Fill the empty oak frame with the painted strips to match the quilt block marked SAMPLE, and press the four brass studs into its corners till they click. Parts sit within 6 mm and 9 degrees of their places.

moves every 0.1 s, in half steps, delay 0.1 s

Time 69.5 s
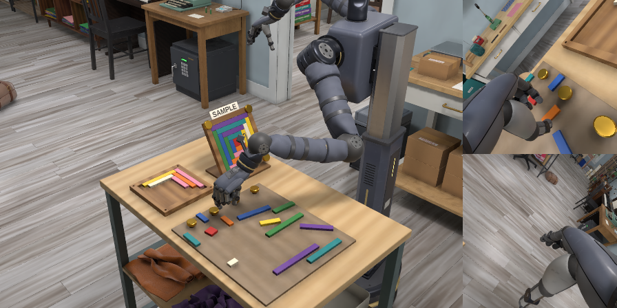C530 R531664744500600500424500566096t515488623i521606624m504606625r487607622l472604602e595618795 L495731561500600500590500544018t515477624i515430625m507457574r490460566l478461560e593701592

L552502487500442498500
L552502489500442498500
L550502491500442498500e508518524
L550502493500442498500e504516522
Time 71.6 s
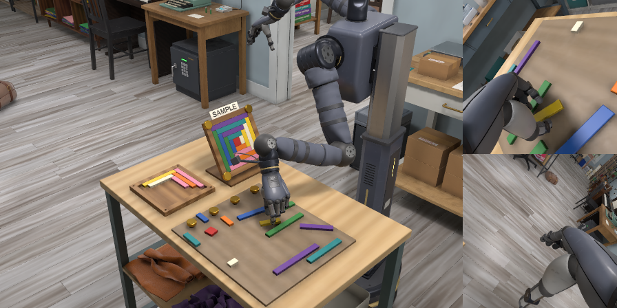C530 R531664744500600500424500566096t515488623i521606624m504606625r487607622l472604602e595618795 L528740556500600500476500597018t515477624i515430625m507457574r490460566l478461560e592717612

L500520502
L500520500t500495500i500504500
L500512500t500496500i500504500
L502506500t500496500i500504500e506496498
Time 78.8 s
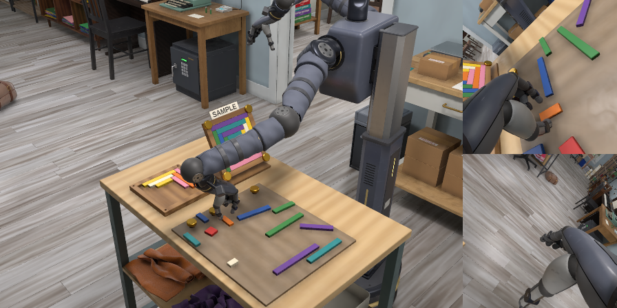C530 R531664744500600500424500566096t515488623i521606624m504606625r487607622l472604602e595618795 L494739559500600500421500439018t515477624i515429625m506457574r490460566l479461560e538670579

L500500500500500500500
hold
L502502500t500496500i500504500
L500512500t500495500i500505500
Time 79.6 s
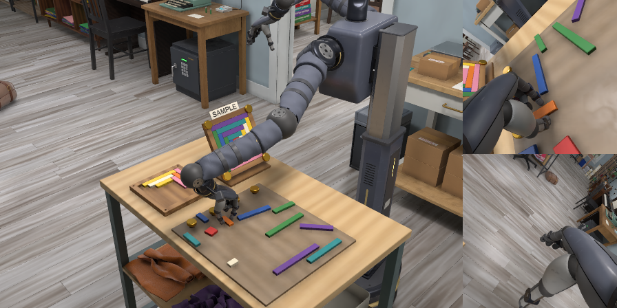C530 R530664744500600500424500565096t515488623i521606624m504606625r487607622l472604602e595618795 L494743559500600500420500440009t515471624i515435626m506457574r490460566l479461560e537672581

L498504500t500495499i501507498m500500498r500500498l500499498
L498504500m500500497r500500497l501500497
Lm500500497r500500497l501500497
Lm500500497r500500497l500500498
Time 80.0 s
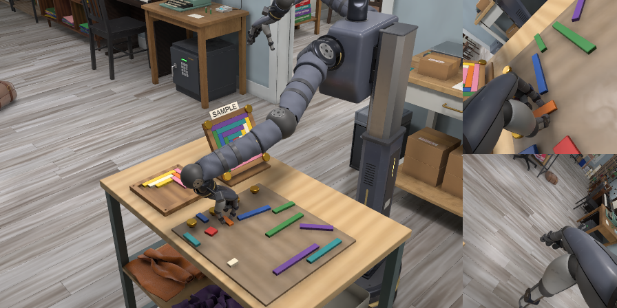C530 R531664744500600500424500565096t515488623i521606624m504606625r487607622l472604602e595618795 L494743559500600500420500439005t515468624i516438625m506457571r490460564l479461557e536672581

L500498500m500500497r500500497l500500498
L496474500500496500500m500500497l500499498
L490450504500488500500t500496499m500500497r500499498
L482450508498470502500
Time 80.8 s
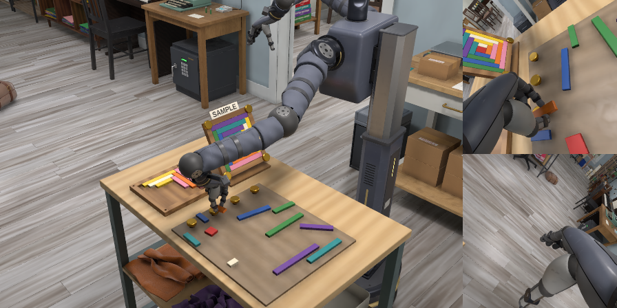C530 R531664744500600500424500566096t515488623i521606624m504606625r487607622l472604602e595618795 L486733562499600498449498414005t515468624i516439625m506456566r490459560l479460554e537670580

L456498521496442502500e504508498
L458500523496442500500
L459500525496444500500
L459498527498444502500
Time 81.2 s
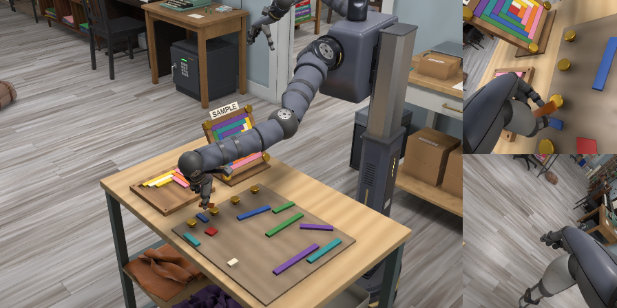C530 R531664744500600500424500566096t515488623i521606624m504606625r487607622l472604602e595618795 L477733567500600495490495401005t515468624i516439625m506456566r490459559l478460554e537672580

L461498529498442502500
L463500531496442500500
L463498533496444498500
L465498535498444498500e528514497
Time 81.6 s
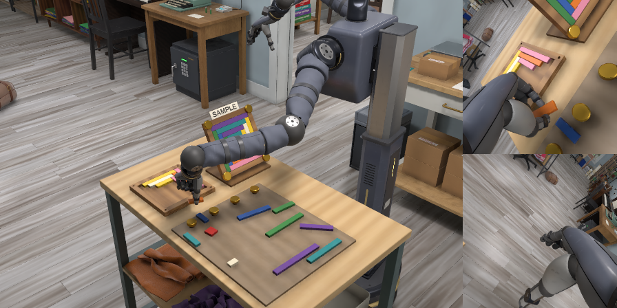C530 R531664744500600500424500565096t515488623i521606624m504606625r487607622l472604602e595618795 L468733573503600492532492406005t515468624i516439625m506456566r490459559l478460554e543677580

L467498537498442500500e526512493
L471500537498442498500
L471498539498442498500
L473498541498444498500
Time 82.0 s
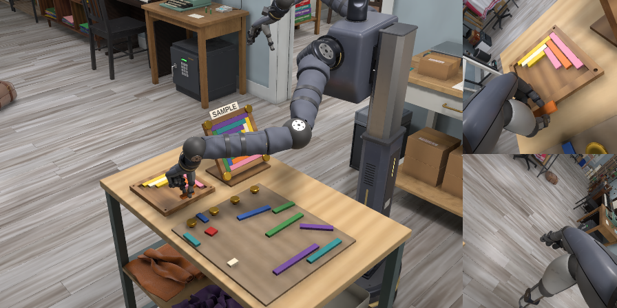C530 R531664744500600500424500565096t515488623i521606624m504606625r487607622l472604602e595618795 L461732581508599493569489428005t515468624i516439625m506456566r490459559l478460554e548680579

L475498543498444498500t501495499
L477498544498442496500
L477498544500442496500
L479498544500442496500
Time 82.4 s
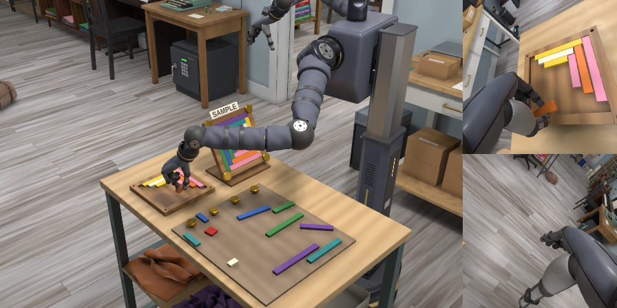C530 R531664744500600500424500566096t515488623i521606624m504606625r487607622l472604602e595618795 L455732590513599495592486464005t515468624i516439625m506456566r490459559l478460554e550681579

L483498542500442496500
L483496544500442498500
L485498546500442498500e470490507
L485500544500442496500
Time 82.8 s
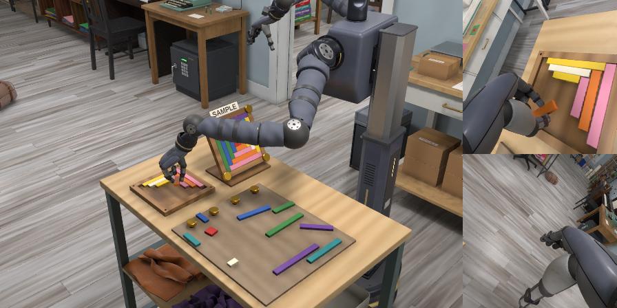C530 R531664744500600500424500566096t515488623i521606624m504606625r487607622l472604602e595618795 L451731600515599501599484506005t515468624i516439625m506456566r490459559l478460554e546680580

L487504544502442496500
L489514540502442496500
L491526532502444496500
L494536520502452498500
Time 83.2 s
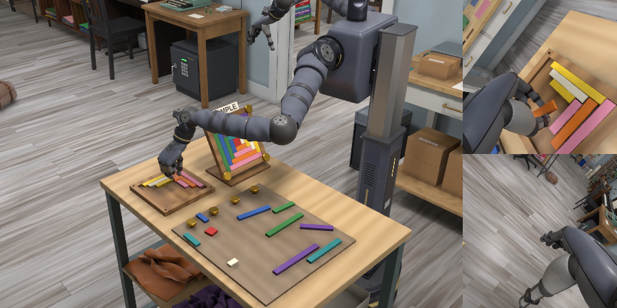C530 R531664744500600500424500566096t515488623i521606624m504606625r487607622l472604602e595618795 L448734610516598509587482547005t515468624i516439625m506456566r490459559l478460554e537678583

L498540508502464498500
L500526502500480498500e486498508
L500508500500492500500e494494500
hold
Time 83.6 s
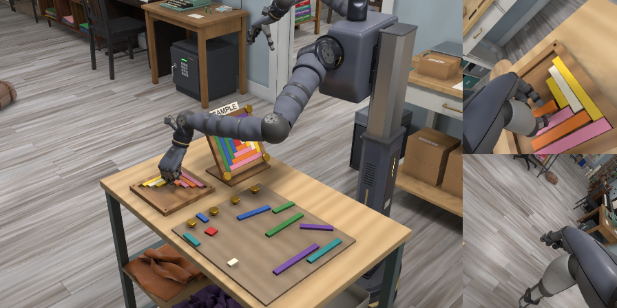C530 R530664744500600500424500565096t515488623i521606624m504606625r487607622l472604602e595617795 L448740612515598513574480565005t515468624i516439625m506456566r490459559l478460554e532679586

L500500502
L500498502
hold
hold
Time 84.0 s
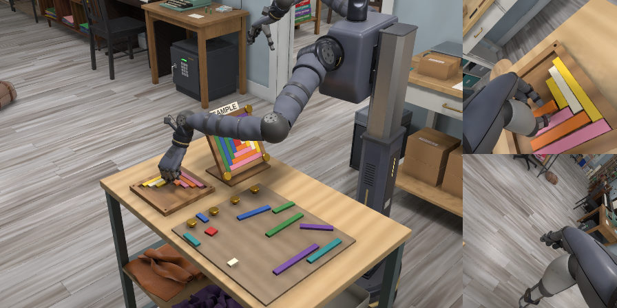C530 R530664744500600500424500565096t515488623i521606624m504606625r487607622l472604602e595618795 L448740612515598513573480565005t515468624i516439625m506456566r490459559l478460554e532678586

L502500500
L504500502
hold
L502500498
L500500498
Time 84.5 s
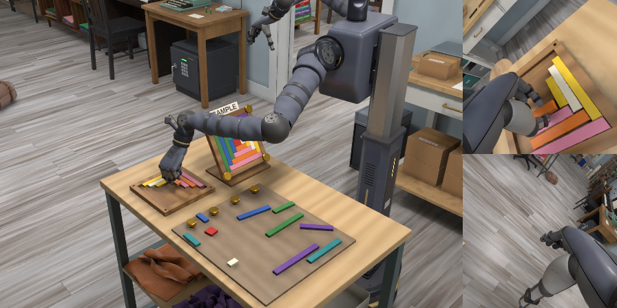C530 R531664744500600500424500566096t515488623i521606624m504606625r487607622l472604602e595618795 L448740612515598513573480565005t515468624i516439625m506456566r490459559l478460554e532679586

hold
L498502500t500498500i500502500
L498508500500498500500t499500500i500501500
L498508500500496500500t500502500i500499500
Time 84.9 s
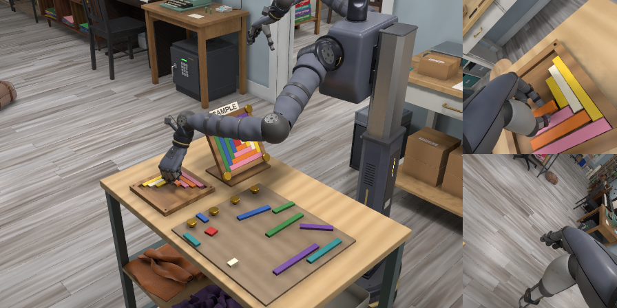C530 R531664744500600500424500566096t515488623i521606624m504606625r487607622l472604602e595618795 L448741612515598513573480565006t515468624i516438625m506456566r490459559l478460554e532679586

Lt500503500i500497500
L500500500t501504500i500496500
Lt500506500i499494500m500500502r500500502l500500501
L506500506m500500505r500500503l501501503
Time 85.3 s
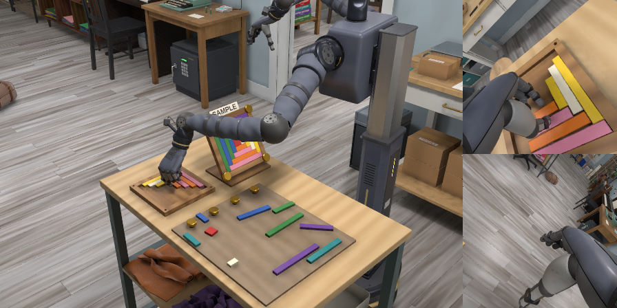C530 R531664744500600500424500566096t515488623i521606624m504606625r487607622l472604602e595618795 L448742612515598513572480566011t515472624i516435625m506456566r490459559l478460554e531679586

L516502516i500496500m500500505r500500503l501502503
L520502518t500502500i500498500m500500505r500500503l501501503
L514500512t500501500m500500502l500500502
Lm500500502r500500502l500500502
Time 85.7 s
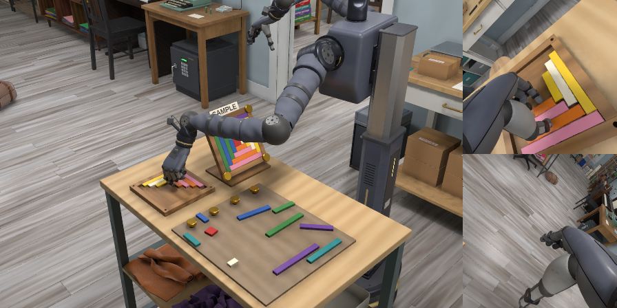C530 R531664744500600500424500566096t515488623i521606624m504606625r487607622l472604602e595618795 L451742614515598513572480566018t515476624i515430625m506457572r490459563l479461557e533680586

L498498498r500500502
L498480492l500500501
L502450486500496500500r500501501
L515442462500484502500
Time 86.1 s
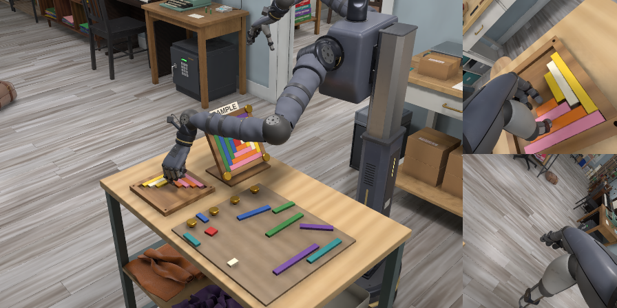C530 R530664744500600500424500565096t515488623i521606624m504606625r487607622l472604602e595618795 L451737613514598513571480567018t515476624i515429625m506457574r490459566l478461559e534679585

L532454423498468504500
L544474395494456502500e554514481
L548492385494452502500e554514485
L548500383494452502500e552516489
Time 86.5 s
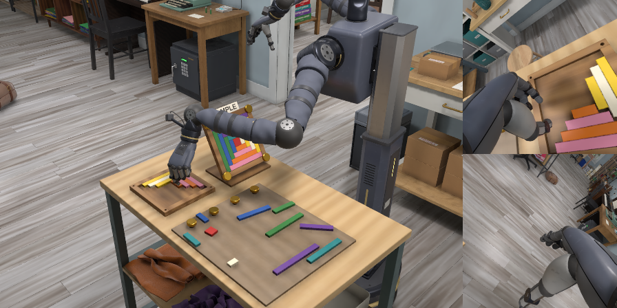C530 R531664744500600500424500565096t515488623i521606624m504606625r487607622l472604602e595618795 L459730593508599514549484585018t515476624i515429625m506457574r490460566l478461559e545682582

L550502385494452502500e546512491
L552502385492452502500e540508491
L552504387492452500500e532506493
L552504389494452500500e524504496
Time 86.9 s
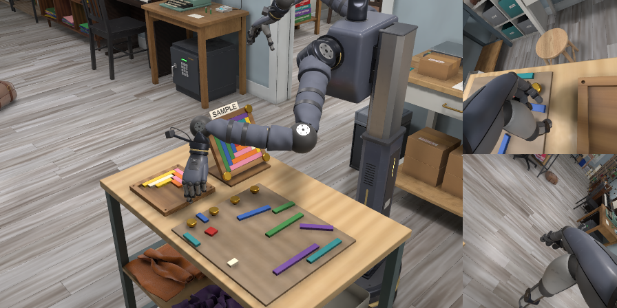C530 R531664744500600500424500565096t515488623i521606624m504606625r487607622l472604602e595618795 L468731570502599512520488597018t515476624i515429625m506457574r490460566l478461559e552684580

L552504389492452500500e520500496
L556502389492454498500e514498496
L556502389492454498500e506494496
L556504391492452498500e498490496
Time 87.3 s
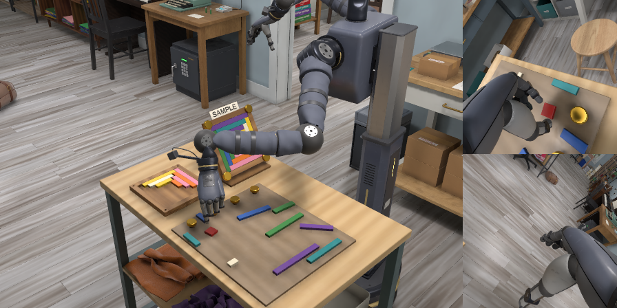C530 R530664744500600500424500565096t515488623i521606624m504606625r487607622l472604602e595618795 L480731545499600508485492598018t515476624i515429625m506457574r490460566l478461559e557685579

L556504391494452498500e488486496
L556506393494454496500
L554512397492454496500
L544524417494460498500
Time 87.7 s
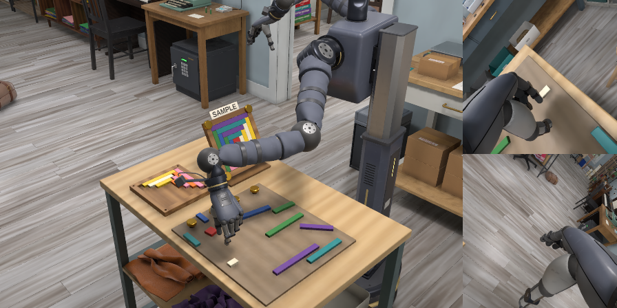C530 R531664744500600500424500565096t515488623i521606624m504606625r487607622l472604602e595618795 L494733519499600502447498585018t515476624i515429625m506457574r490460566l478461559e552681578

L527540449496472498500
L511538476496484498500
L502518492
hold
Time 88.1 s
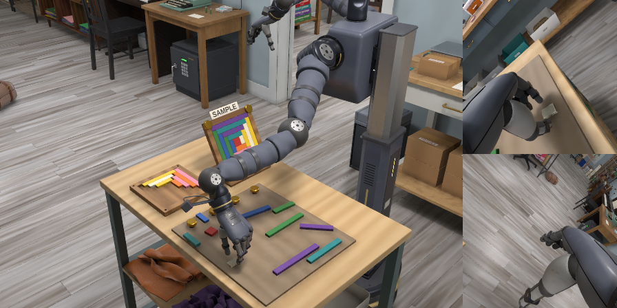C530 R530664744500600500424500566096t515488623i521606624m504606625r487607622l472604602e595618795 L498740511500600501435499576018t515476624i515429625m506457574r490460566l478461559e546680580

L502498500
hold
L500506500t500495500i500504500
L498518500
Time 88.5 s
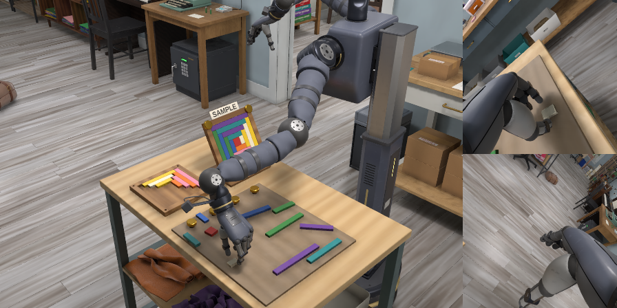C530 R531664744500600500424500566096t515488623i521606624m504606625r487607622l472604602e595618795 L498740511500600500435500576018t515476624i515430625m506457574r490460566l478461559e545680580

L500522500i500504500
L500516500t500496500i500504500
L500508500t500496500i500504500
L498506502500502500500i500504500
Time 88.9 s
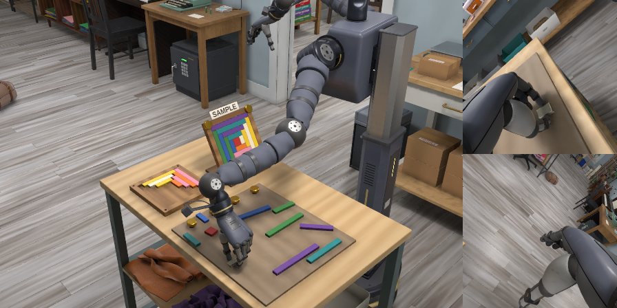C530 R531664744500600500424500565096t515488623i521606624m504606625r487607622l472604602e595618795 L498743511500600500435500576010t515470624i515434625m506457574r490460566l478461559e544681581

L498506502t500497499i500505499
Lt500495498i501507498m500500497r500500497l501499498
Lt500496499i501507498
Lm500500497r500500497l501499497
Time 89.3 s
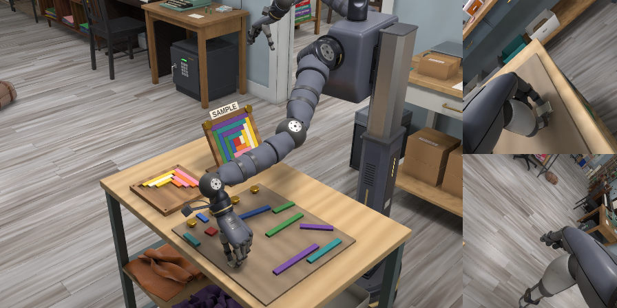C530 R531664744500600500424500565096t515488623i521606624m504606625r487607622l472604602e595618795 L498743511500600499436501577005t515466623i515436625m506457571r490460564l479460558e544681581

L498488506502502500500m500500497r500500497
L494460512502508500500m500500497l500500498
L487446524500522500500t501496499m500500497r500499498l500500498
L479454544498542500500m500499498r500499498l500499498e564500481
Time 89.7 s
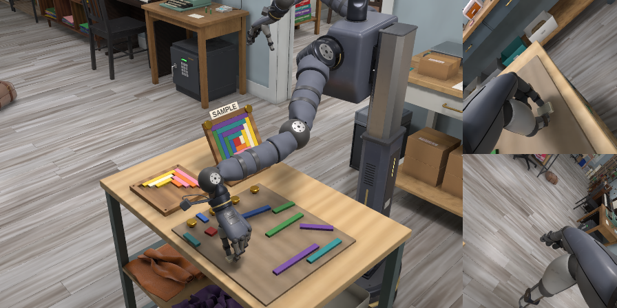C530 R530664744500600500424500566096t515488623i521606624m504606625r487607622l472604602e595618795 L497738513500600500440500580005t515467624i515438625m506457568r490460561l479460555e547681580

L471472561496554498500i500503500e566508489
L465488569496558498500e554528503
L461496569498560500500e546530507
L461500569498560500500t500495499i501505499r500499499e540530509
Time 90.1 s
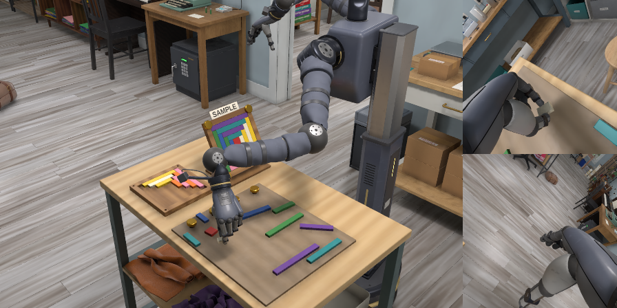C530 R531664744500600500424500566096t515488623i521606624m504606625r487607622l472604602e595618795 L490733526501600497476504597005t516467624i515437625m506456567r490459559l478459554e560684578

L463500571498560500500e534528511
L463498571498560500500
L463498569496560502500
L463500569496558502500e524522511
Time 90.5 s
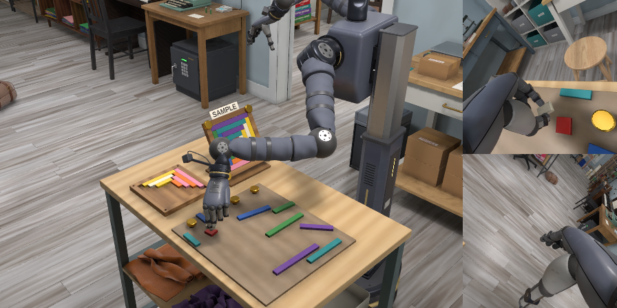C530 R531664744500600500424500566096t515488623i521606624m504606625r487607622l472604602e595618795 L482732541499600494522506597005t515466624i516437625m506456567r490458559l478459553e568689580

L463500569498558502500e520522514
L461498569498560504500e518504504
L463498569498560504500e514506504
L465498569498558502500e508514508
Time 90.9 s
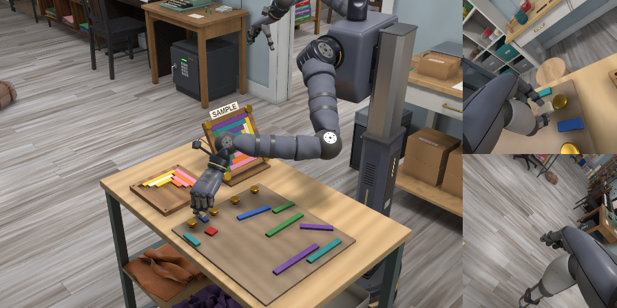C530 R530664744500600500424500566096t515488623i521606624m504606625r487607622l472604602e595617795 L473732557495600493562509578005t515466624i516437626m506456567r490458559l478459553e572691581

L463498569498558504500
L463498569500560504500
L465498567500560504500e492500500
L465498567500558504500e486500500
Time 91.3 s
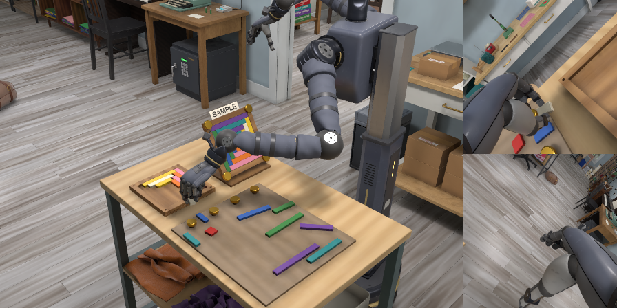C530 R531664744500600500424500565096t515488623i521606624m504606625r487607622l472604602e595618795 L465732572490599495590511543005t515466624i516437626m506456567r490458559l478459553e573691581

L463498567500558504500e480486492
L463498567500560504500e472492497
L463498567500560504500e464494499
L461498565500560504500
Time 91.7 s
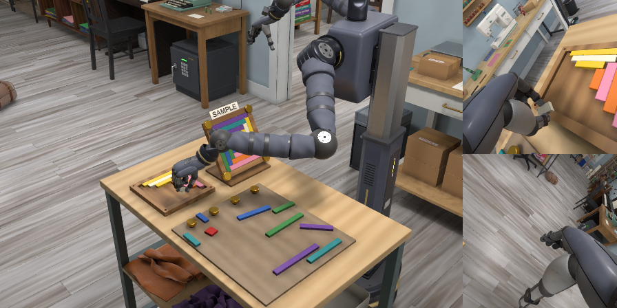C530 R531664744500600500424500566096t515488623i521606624m504606625r487607622l472604602e595618795 L456732589486599501599514494005t515466624i516437626m506456567r490458559l478459553e566690581

L461498563502560504500
L463498565502560504500
L463504567502558504500
L463514565502558504500
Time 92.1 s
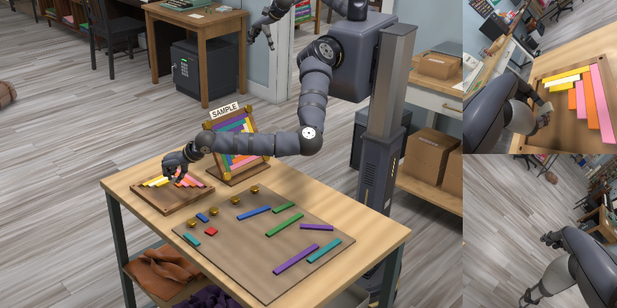C530 R531664744500600500424500566096t515488623i521606624m504606625r487607622l472604602e595618795 L449731602485599507589517457005t515466624i516437626m506456567r490458559l478459553e557687580

L469528551502554504500
L481542530502544504500
L492540514502530504500
L498520506
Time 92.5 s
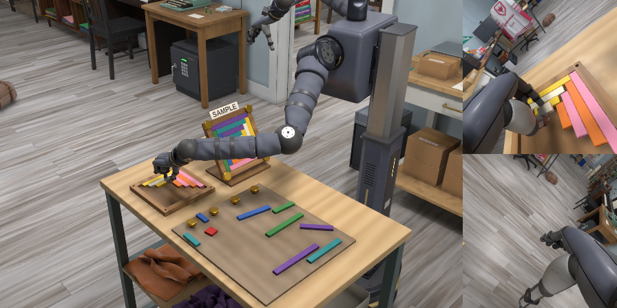C530 R530664744500600500424500566096t515488623i521606624m504606625r487607622l472604602e595617795 L443740611487598515565520427005t515466624i516437626m506456567r490458559l478459553e541690587

hold
L502498500500500500500
hold
hold
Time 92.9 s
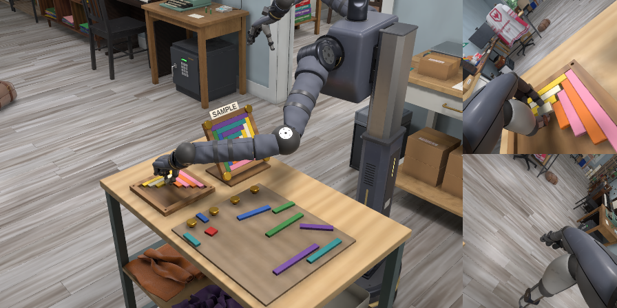C530 R531664744500600500424500565096t515488623i521606624m504606625r487607622l472604602e595617795 L443740612487598515564520426005t515466624i516437626m506456567r490458559l478459553e541690588

hold
L498506496500496500500t501497499i500504499
L498512492500492498500t500499500i500501500
Lt500501500i500499500
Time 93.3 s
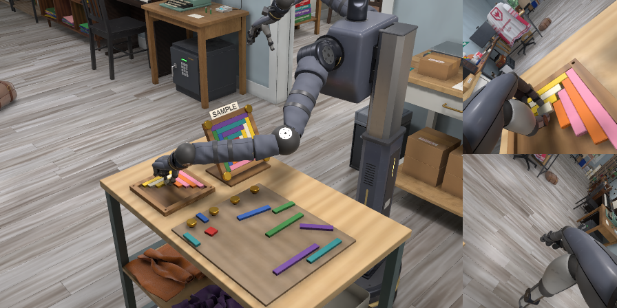C530 R531664744500600500424500566096t515488623i521606624m504606625r487607622l472604602e595618795 L443741611487598515567520428005t516467624i515437626m506456567r490458559l478459553e541690588

L500504498500498500500t500502500i500498500
Lt500503500i500497500
L500500502t500504500i500496500
L492498510t500513500i500489500m500501503r500501503l500500502
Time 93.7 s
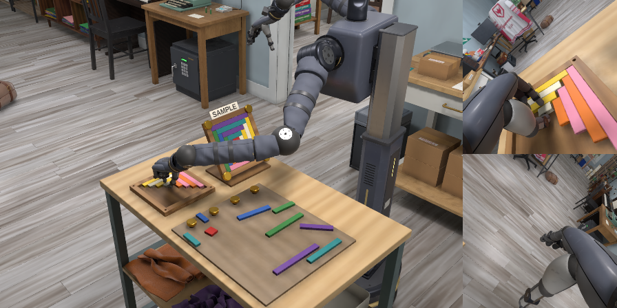C530 R530664744500600500424500565096t515488623i521606624m504606625r487607622l472604602e595618795 L442742610487598515567520429009t515469624i515434626m506456567r490458559l478459553e541691588

L482500520t500512500m500502504r500501505l500500503
L482502520t500509500m500500506l501502505
L490500510r500501503l501502503
L500498500m500499503r500500502l500501502
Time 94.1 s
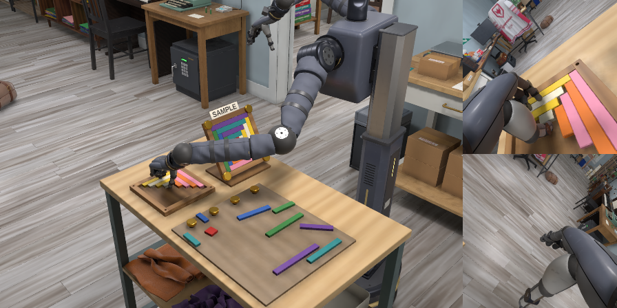C530 R530664744500600500424500566096t515488623i521606624m504606625r487607622l472604602e595617795 L439742614487598514567520429026t515482624i515424626m506457572r490459564l479460558e538691590

L504496492r500500502l500500501
L494494486l500500501
L476496483
L454498479
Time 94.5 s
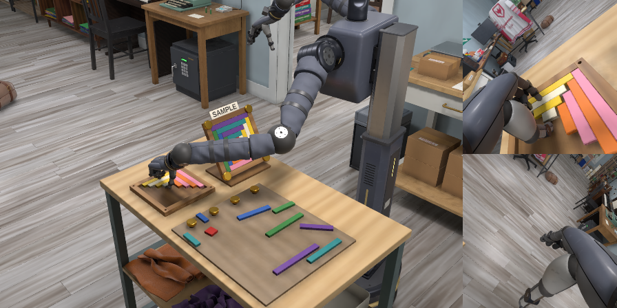C530 R531664744500600500424500565096t515488623i521606624m504606625r487607622l472604602e595617795 L438741612487598515567520429027t515483624i515424626m506456574r490460566l479461559e537690590

L440500481
L436498489
L438498501e425472548
L450498513e441476543
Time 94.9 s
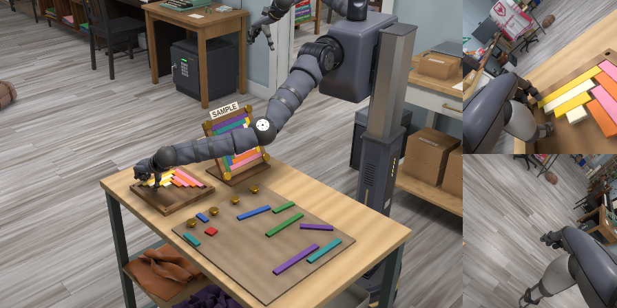C530 R530664744500600500424500566096t515488623i521606624m504606625r487607622l472604602e595618795 L424742609487598515567520429027t515483624i515424626m506456574r490460566l479461559e519685600

L464496521e463488535
L486498522e490500512
L504500518
L512500512
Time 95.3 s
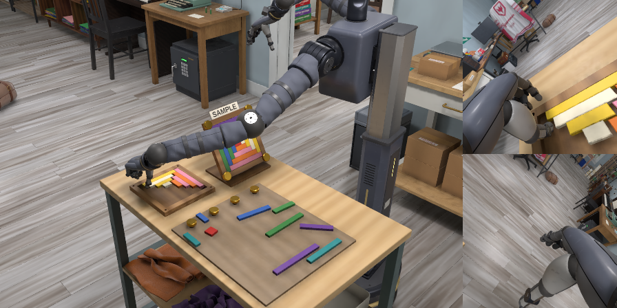C530 R530664744500600500424500565096t515488623i521606624m504606625r487607622l472604602e595618795 L420741613487598514567519429027t515483624i515424626m506456574r490460566l479461559e514684604

L512498510
L506498508
hold
L498500500
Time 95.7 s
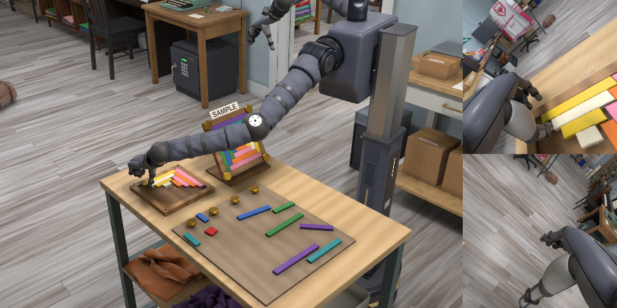C530 R531664744500600500424500565096t515488623i521606624m504606625r487607622l472604602e595618795 L422741615487598514567520429027t515483624i515424626m506456574r490460566l479461559e518685601

L496492494
L500468490
L512446484
L535450461498498498500
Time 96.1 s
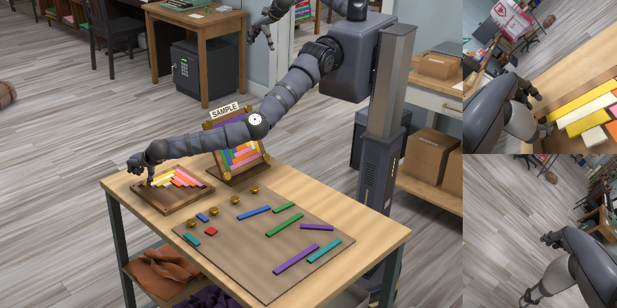C530 R530664744500600500424500566096t515488623i521606624m504606625r487607622l472604602e595618795 L421737613487598514567520429027t515483624i515424626m506456574r490460566l479461559e518684600

L559464437496496496500e559490445
L572480420496496494500
L578496414496496494500
L576504416494496494500
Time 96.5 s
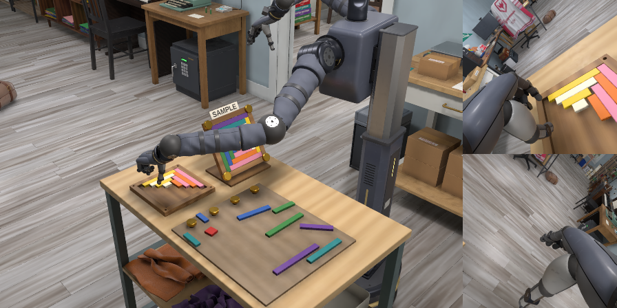C530 R531664744500600500424500565096t515488623i521606624m504606625r487607622l472604602e595618795 L434730599489599511570516430027t515483624i515424626m506456574r490460566l479461559e529681589

L578504414494496494500
L580504414496496494500
L580506414496496494500e555496475
L578506414494496494500e549490475
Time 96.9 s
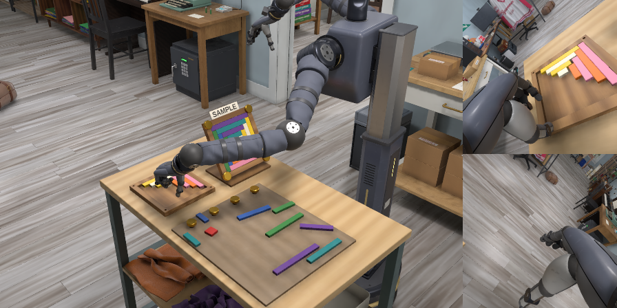C530 R531664744500600500424500566096t515488623i521606624m504606625r487607622l472604602e595618795 L451730580492599507573511432027t515483624i515424626m506456574r490460566l479461559e543683582

L576506414494496494500
L576506416496496494500
L576506416496496494500
L574510418494496494500
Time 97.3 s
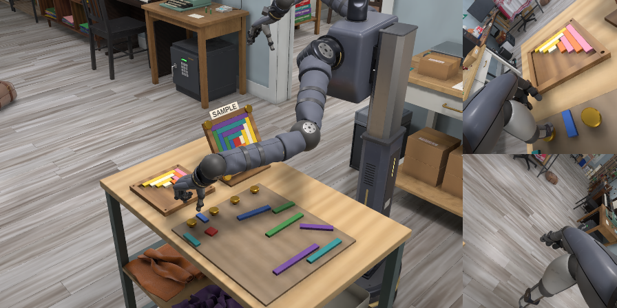C530 R531664744500600500424500565096t515488623i521606624m504606625r487607622l472604602e595618795 L471732559496600503575505434027t515483624i515424626m506456574r490460566l479461559e556681578

L568518425494496494500e516502496
L549534447496498494500
L525546473
L508532492
